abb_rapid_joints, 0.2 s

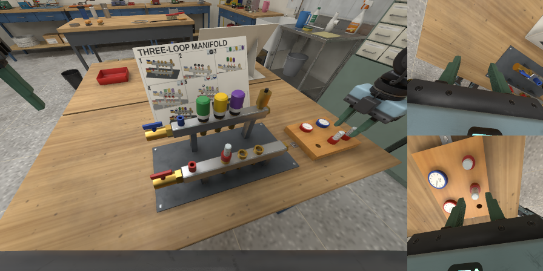R joints 136 68 -99 92 -84 95 -85, 512 -456 97, 0 0 -100, -95 -31 0, 40. L joints 151 64 -83 113 -63 115 -90, 397 329 262, 0 0 -100, 57 -82 0, 56. Torso joints 358. Base. Head 0 49. Camera 209 0 406, 66 0 -75, 0 -100 0
T_ROB_R: MoveAbsJ [135.7,68.2,-98.7,91.7,-84.2,95.3,-84.6], vmax, fine, tool0;
T_ROB_R: g_MoveTo 40.2;
T_ROB_L: MoveAbsJ [150.6,63.9,-83.4,112.5,-63.0,115.1,-89.9], vmax, fine, tool0;
T_ROB_L: g_MoveTo 55.6;
Set_torso [358.2];
Set_base [0.0,0.0,0.0];
Set_head [0.0,48.7];

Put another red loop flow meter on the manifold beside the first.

T_ROB_R: MoveAbsJ [134.3,68.5,-98.9,92.0,-84.8,93.8,-84.7], vmax, fine, tool0;
Set_base [0.0,-0.2,0.0];
